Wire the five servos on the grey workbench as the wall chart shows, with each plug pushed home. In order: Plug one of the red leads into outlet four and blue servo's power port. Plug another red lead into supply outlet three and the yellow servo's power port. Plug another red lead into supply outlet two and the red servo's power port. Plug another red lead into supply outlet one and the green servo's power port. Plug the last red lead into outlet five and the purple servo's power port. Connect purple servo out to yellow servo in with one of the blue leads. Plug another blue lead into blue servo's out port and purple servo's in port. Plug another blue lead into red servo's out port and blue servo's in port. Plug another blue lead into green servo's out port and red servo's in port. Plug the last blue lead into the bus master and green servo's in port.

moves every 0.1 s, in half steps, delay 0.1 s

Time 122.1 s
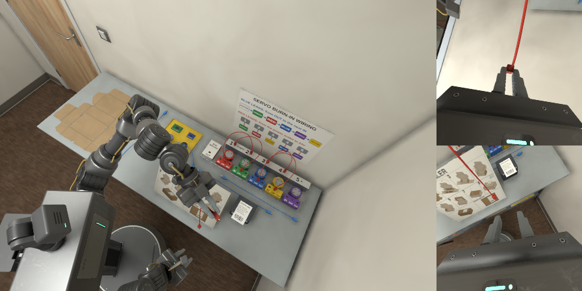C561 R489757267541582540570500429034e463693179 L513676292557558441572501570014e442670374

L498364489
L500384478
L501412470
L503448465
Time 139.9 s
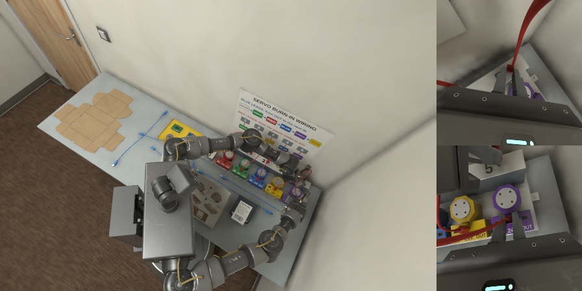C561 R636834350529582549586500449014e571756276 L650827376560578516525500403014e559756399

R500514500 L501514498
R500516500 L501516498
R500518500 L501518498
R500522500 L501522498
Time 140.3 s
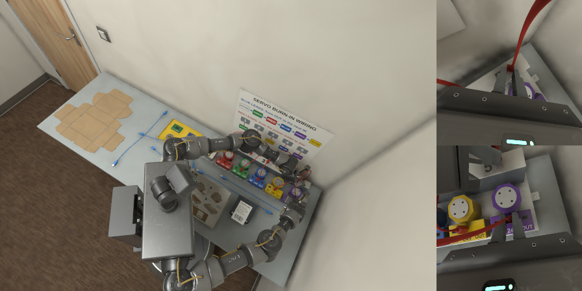C561 R636836350530581550586499449014e571758277 L650828376561577516525500403014e558757399

R500524500 L503524499
R500526500 L503524499
hold
R500516500 L503520499
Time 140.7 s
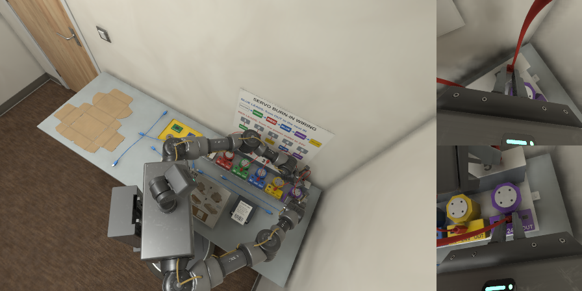C561 R636837350530581550586499449014e570759278 L650829376562577516525500403014e558758399

R500512500 L503510499
R500508500 L503506499
R500504500 L503502499
R500502500 L501500498
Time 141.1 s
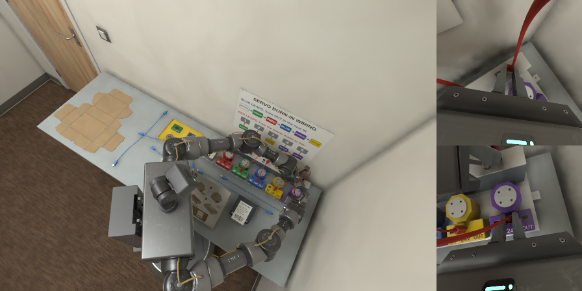C561 R636837350530582550586500449014e571759278 L650829376561578516525500403014e558758399

hold
hold
hold
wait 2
R498502499500502500510 L501500498500500500510
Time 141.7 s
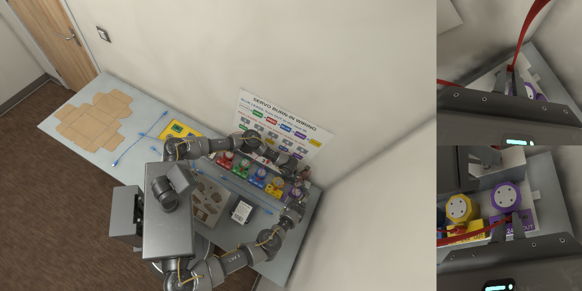C561 R636837350529582549586500449014e571758278 L650829376560578516525500403014e558757399

R498502499500502500507 L501500498500500500507
hold
hold
hold
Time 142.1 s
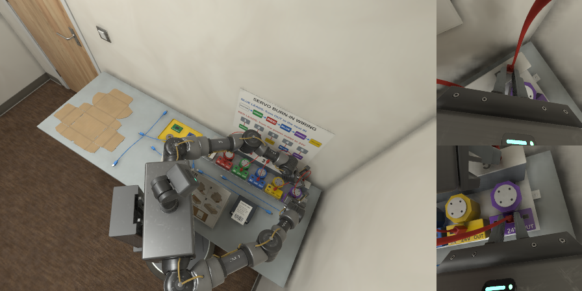C561 R636837350530582549586500448021e571758277 L650829376560578516525500403019e558757399

hold
R499494497 L500494500
R496486494 L497484501e503482503
R493466484 L492464499
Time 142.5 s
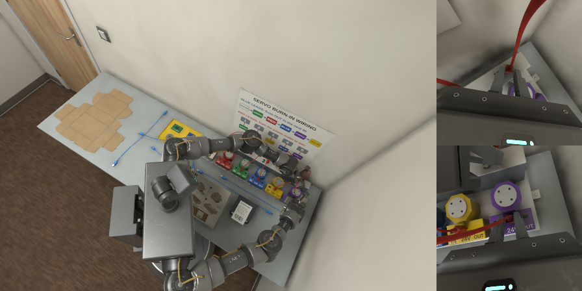C561 R636836350530582549586500448021e572757275 L650828376560578516525500403021e559756399

R485442473e531444437 L486438497
R475414458 L482408495
R467392446 L478382496
R459380439499498502500 L475368492502504501500
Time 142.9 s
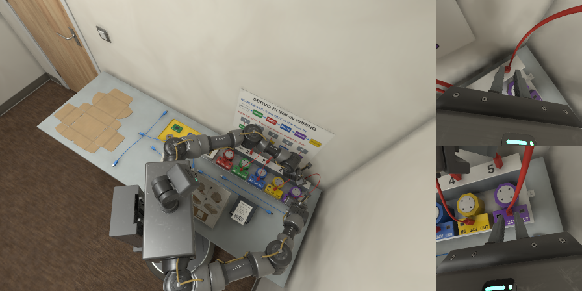C561 R632822343530582549585500448021e577745260 L647813375561578516525500403021e559747403

R455376433e510404397 L474358490506510502500
R446380430499494502500 L472360483516526504500
R434386427499490502500 L469360475526546504500e489394511
R422392425499486502500 L470380467539564504500e484394509
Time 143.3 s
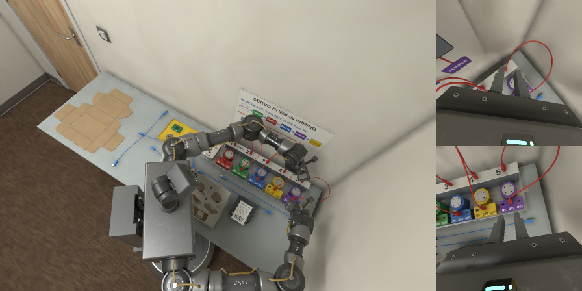C561 R622799330528582550587500451021e578728240 L642787372562578512509509401021e557731407

R412398423499482502500 L471410465546574503500e480410512
R404406422499478502500 L475446465551580502500
R399418424497474503500 L481474465551582501500
R391428428497470503500 L486490464552584499500
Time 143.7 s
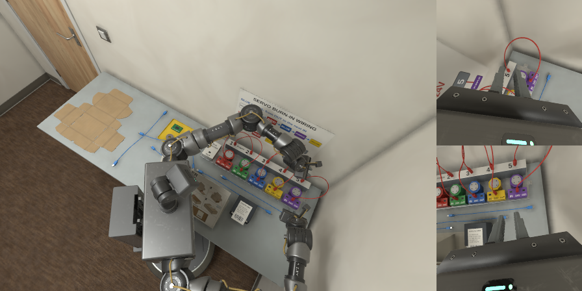C561 R605781315522582552593499462021e573715220 L637774365565576504460539417021e554718409

R384438429499466502500e453458405 L488496465553582497500
R379446430501464503500 L485496466552580492500
R379450431501464503500 L484496464554580489500
R398458441501470503500 L484494464554580487500
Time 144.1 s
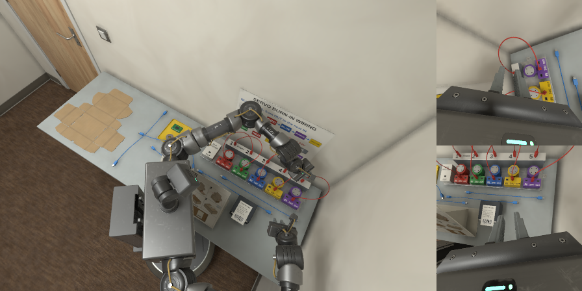C561 R582770301510582556599500484021e564709202 L635773358568573495430563466021e552715411

R426470458502478501500 L486494464555580485500
R457484477501486503500 L487496467556578483500
R481492493 L487498467555576481500
R496498500499498502500 L485496466555576479500
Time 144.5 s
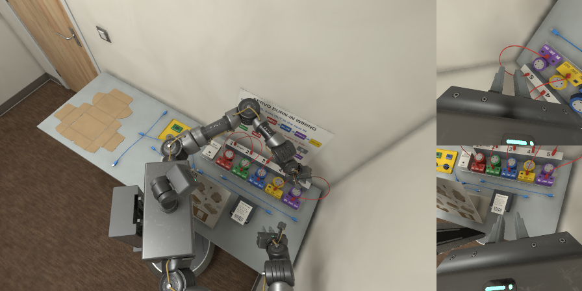C561 R572765295503582557600500494021e559708194 L632772351570570485436571529021e551713413

R500500500 L483496466556576477500
L484494464558576473500
L486494464558574471500e493482502
L486498464557572469500e494482500
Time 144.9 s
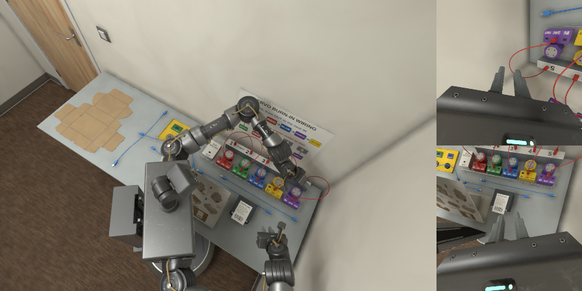C561 R572765295503582557600500494021e559708194 L629771344571565475474558577021e549710414

L484506464558570467500
L482530463557570464500
L483562461558568462500
L483600466550558466500
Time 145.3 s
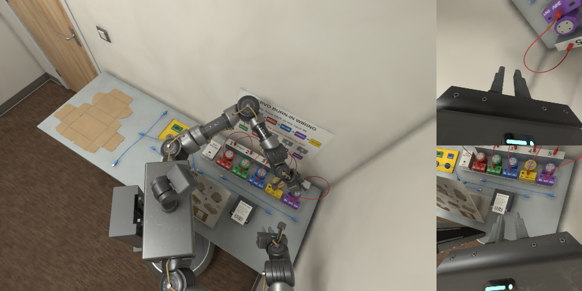C561 R572765295503582557600500494021e559708194 L626776337572560466525524594021e550711414

L484626468539546472500e525574490
L490640477524530482500
L494642483
L496644488503504497500
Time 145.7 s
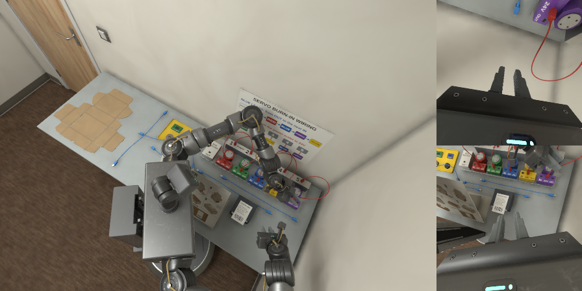C561 R572765295503582557600500494021e559708194 L624805332572558461547500588021e555728411

L498648489
L502644490
L505634491
L507606492e495600481
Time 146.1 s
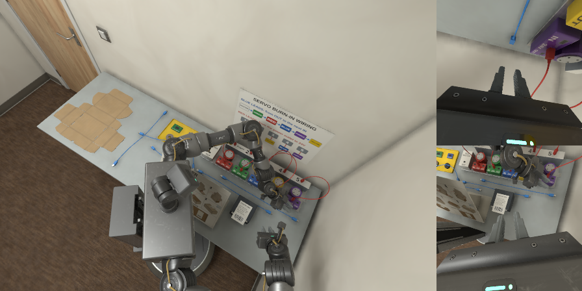C561 R572765295503582557600500494021e559708194 L624831330572558461548500588021e557750407

L506574496e488580493
L503538497e490548498
Le497518497
hold
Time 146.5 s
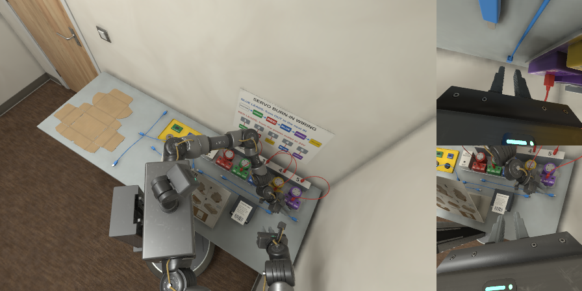C561 R572765295503582557600500494021e559708194 L625839329572557461547500588021e556760405

hold
L500500500
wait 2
L507504498
L516508491500502500500
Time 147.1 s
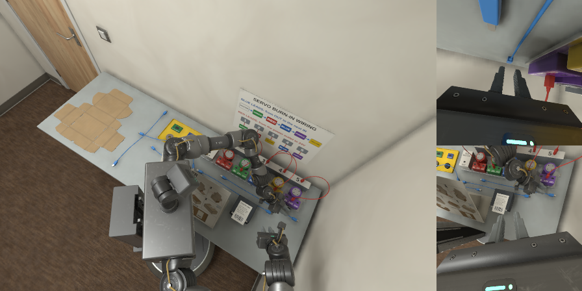C561 R572765295503582557600500494021e559708194 L625839329572557461547500588021e556760405

L533520483500504500500
L547528478500506500500
L551534475500506500500
L545534479
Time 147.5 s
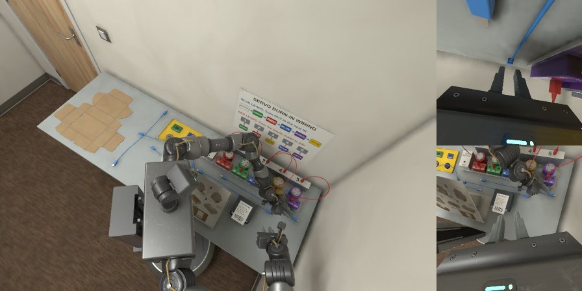C561 R572765295503582557600500494021e559708194 L632843326571558459550500587021e557765397

L529524486
L514516491
hold
hold
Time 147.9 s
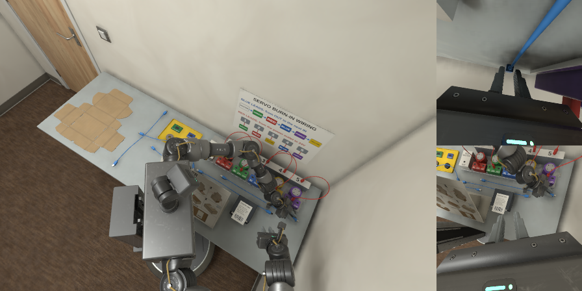C561 R572765295503582557600500494021e559708194 L637847323570558458551500586021e557768392

hold
R500500500500500500513 L502500501500500500479
hold
L500500500
hold
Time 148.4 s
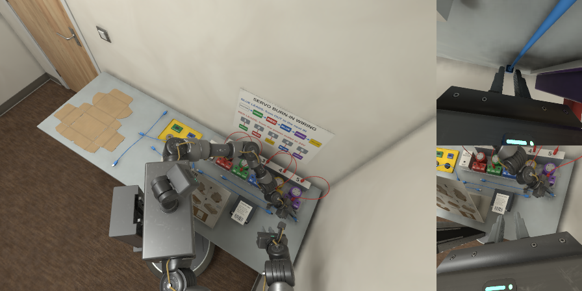C561 R572765295503582557600500494034e559708194 L637847323570557458551500586014e557769392

hold
hold
L499498502
L500484500
L500464500
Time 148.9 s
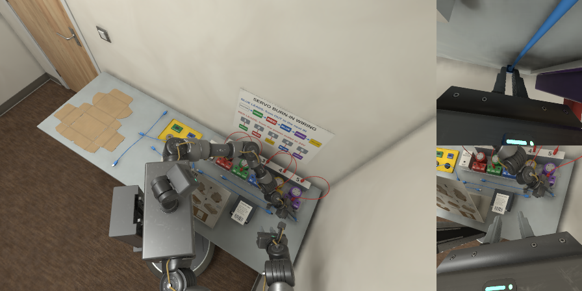C561 R572765295503582557600500494034e559708194 L637847323570558458551500586014e557768392

L501426498500502500500
L501390498500504500500e514416531
L502362494e514396529
L503350493500504500500e509388527
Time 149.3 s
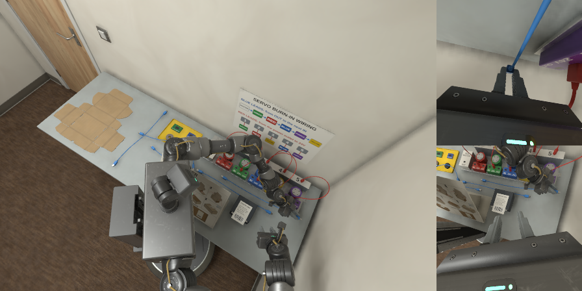C561 R572765295503582557600500494034e559708194 L638829323570557457552500585014e559754398

L504346491500506500500
L505346493500508500500
L503350493502508501500
L504348491502506501500
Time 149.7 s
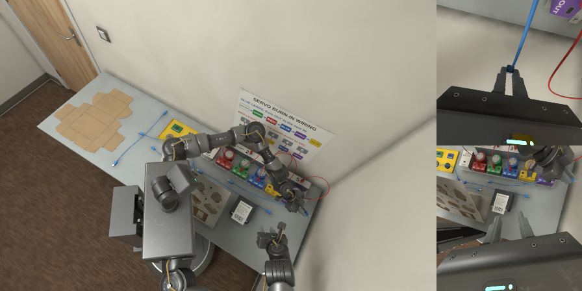C561 R572765295503582557600500494034e559708194 L638796321568557454556500583014e559734402

L504350491500506500500e487398499
L504350491500506500500
L504348491500506500500
L501350492500506500500
